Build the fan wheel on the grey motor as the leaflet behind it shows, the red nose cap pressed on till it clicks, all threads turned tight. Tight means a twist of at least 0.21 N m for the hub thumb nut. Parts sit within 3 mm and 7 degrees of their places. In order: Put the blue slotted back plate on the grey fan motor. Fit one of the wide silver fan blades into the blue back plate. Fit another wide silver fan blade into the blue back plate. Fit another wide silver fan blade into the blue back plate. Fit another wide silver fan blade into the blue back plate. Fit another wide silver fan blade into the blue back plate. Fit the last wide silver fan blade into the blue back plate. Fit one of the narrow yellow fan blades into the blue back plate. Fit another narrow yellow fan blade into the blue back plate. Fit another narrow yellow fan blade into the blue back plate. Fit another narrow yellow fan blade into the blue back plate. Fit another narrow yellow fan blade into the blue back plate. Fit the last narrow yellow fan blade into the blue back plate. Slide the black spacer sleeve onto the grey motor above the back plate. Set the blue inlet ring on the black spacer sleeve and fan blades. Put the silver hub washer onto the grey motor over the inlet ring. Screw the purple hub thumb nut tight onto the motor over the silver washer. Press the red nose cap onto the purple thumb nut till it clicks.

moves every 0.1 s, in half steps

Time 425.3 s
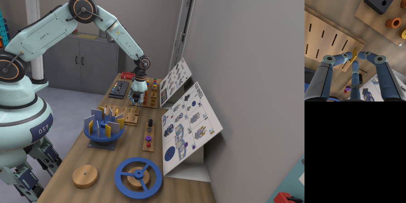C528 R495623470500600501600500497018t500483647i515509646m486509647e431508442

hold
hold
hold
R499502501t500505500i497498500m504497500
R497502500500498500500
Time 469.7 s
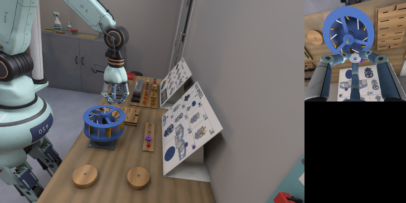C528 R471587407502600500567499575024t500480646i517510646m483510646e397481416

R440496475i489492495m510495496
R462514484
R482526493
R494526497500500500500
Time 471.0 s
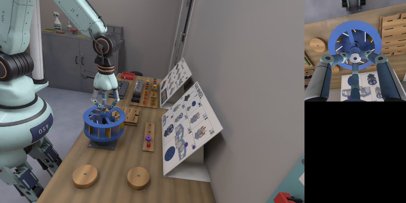C528 R464594404500600501567499574024t500480646i517509647m483510646e395480415

R500504500
R500504500
R500504500
hold
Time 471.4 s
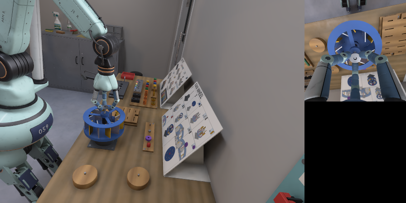C528 R464594404500600501567499574024t500480646i517509647m483510646e395480415

R500502500
R500504500
R500504500
R500504500i488493494m509495496
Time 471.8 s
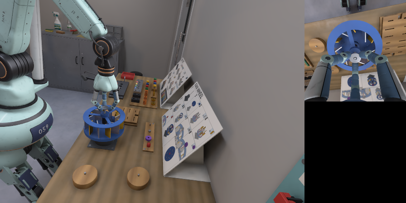C528 R464595404500600501567499574024t500480646i517509647m483510646e396481415

R500504500
hold
R500504500
R500506500
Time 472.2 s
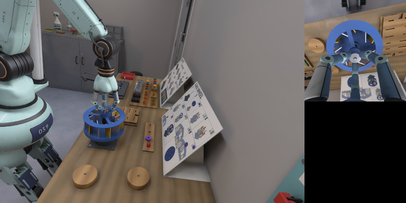C528 R464596404500600501567499574024t500480646i517510647m483510646e396481415

R500506500
R500506500
R500508500
R500510500
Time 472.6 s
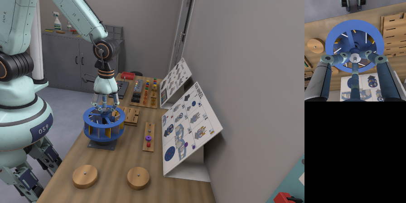C528 R464597404500600501567499574024t500480646i517510647m483510646e397481414

R500510500
R500510500
R500508500
hold
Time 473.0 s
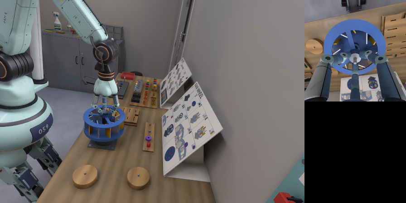C528 R464600404500600501567499574024t500480646i517510647m483510646e398482414

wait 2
Rt500504498i494496497m505497498
R500498500t500501500i499500500m501500500
Rt500498500i502501500m498501500
R500496500t500496500i504502500m496502500
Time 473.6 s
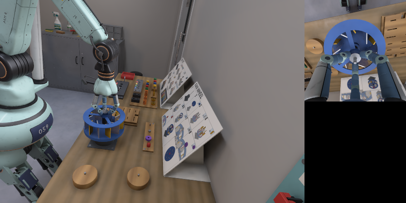C528 R464599404500600501567499574027t500478647i519511647m481511647e398482414

R500486500t500489500i510506500m491505500
R501474501t500486500i512507500m488507500
R507458502500502500500t500490500i509506500m491506500
R518448502500508500500t500496500m495503500
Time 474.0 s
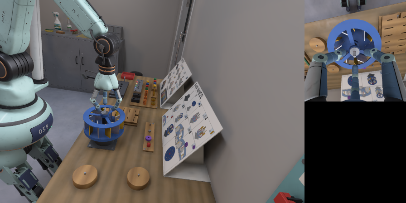C528 R465592405500600501568499573052t500465647i529517647m471517647e395480415

R549462505500518500500
R578486509499528501500
R597514512499536501500
R604534514500540500500
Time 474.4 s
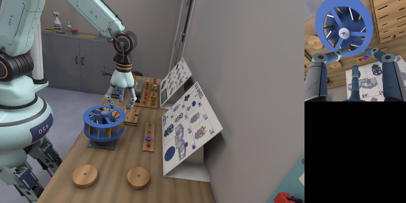C528 R483591407499600501583500556053t500465647i530518647m470517647e405485414

R602548514499540499500
R597558512499538499500
R593568513499536499500
R587578510500534497500
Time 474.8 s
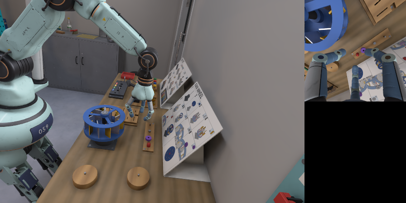C528 R503604410499600500595501531053t500465647i530518647m470517647e426499414

R575582509500528497500
R559582507500522497500
R538572505499516499500
R521560505499510499500
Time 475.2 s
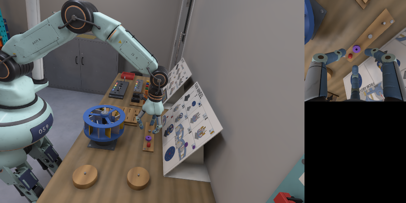C528 R515620411499600500599501516053t500465647i530518647m470517647e439514415

R510544502
R503526500500500497500
R499512499
hold
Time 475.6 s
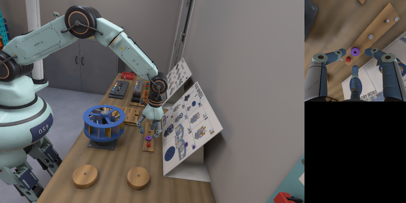C528 R515625411500600500599500515053t500465647i530518647m470517647e442518415

hold
hold
R500510500500492500500t500505500i495497500m505497500
R501520499500482500500
R501530499500478500500t500505500i495497500
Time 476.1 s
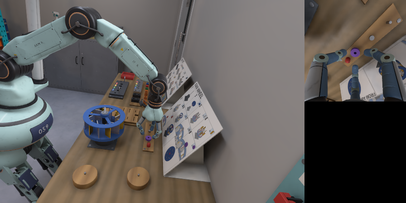C528 R516627411500600500598500522046t500469647i527516647m473515647e443519414

R500534497500480500500t500505500i495497500m505497500
R499532499500486500500t500505500i495497500m505497500
R500524500t500505500i495497500m505497500
R499516501t500505500i495497500m505497500
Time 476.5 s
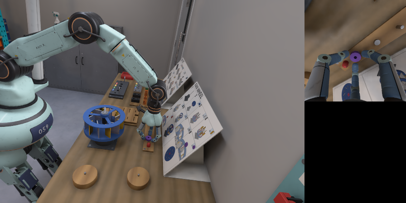C528 R516634411500600500595500531034t500475647i522513647m479512647e445522414

R500510500t500505500i495497500m505497500
Rt500505500i495497500m505497500
R500502500t500505500i495497500m505497500
Rt500503499i495497498m504498498
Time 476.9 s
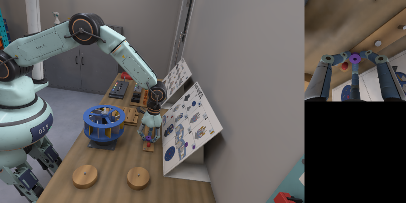C528 R516635411500600500595500531025t500479647i518511648m482510648e445523414

Rt500508496i488493494m511494494
Rt500514493i482489489m518490489
Rt500515492i481489488m519489488
Rm518489489
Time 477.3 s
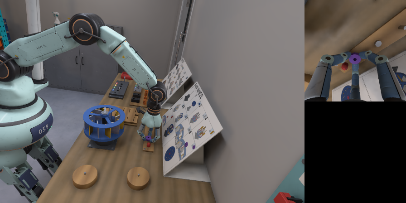C528 R516635411500600500595500531022t500480646i516510646m484510646e445523414

Ri482489490
Rm517489490
R500498500
R500488500
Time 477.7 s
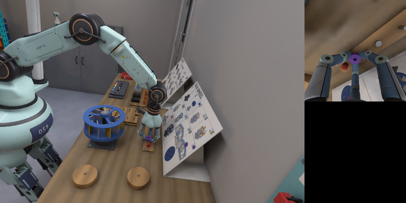C528 R516635411500600500595500531022t500480646i516510646m484509646e445523414

R500472500500498500500
R494448500500490500500
R484428498500478500500
R465412495500452500500
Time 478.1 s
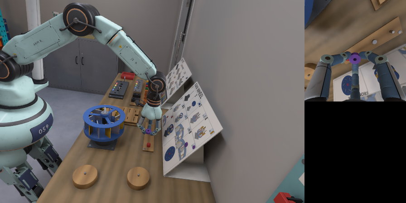C528 R513622411500600500590500544022t500480646i516510646m484509646e441516414

R445408492500426500500
R431410491501408501500
R422416491501398501500
R421426490501394501500
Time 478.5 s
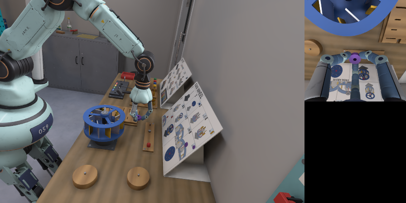C528 R498603409501600500540500592022t500480646i516510646m484509646e425498414

R421432490501392501500
R421440490500392500500
R421446490500394500500
R420452491499394501500
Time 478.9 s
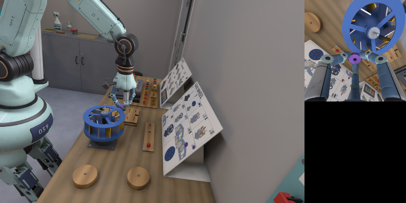C528 R480591406502600500461500592022t500480646i516510646m484509646e407486414

R425460491500398503500
R434474491500406503500i483488490m517488490
R444488493499420501500
R459506495500442500500
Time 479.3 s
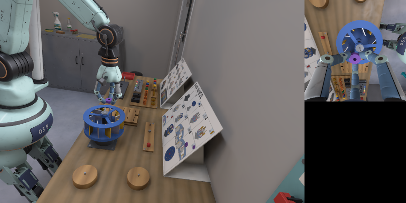C528 R466586405501600500413501549022t500480646i517509646m484509646e393480416

R472518497501462501500
R484522498500480503500
R496518498
R500510500
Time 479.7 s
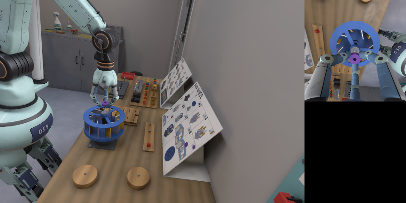C528 R464590404500600500407500538022t500480646i517509646m484509646e392479415

R500504500500500500500
hold
hold
hold
R501500501499500499500
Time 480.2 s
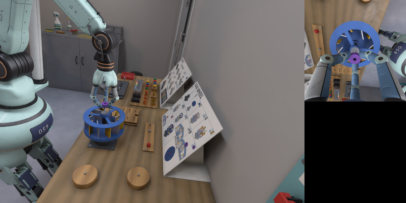C528 R464591404501600500407501537022t500480646i517509646m484509646e392479415

R500502503499500496500t500516492i482488489m517487489
R499504501
R497506500
R500508500
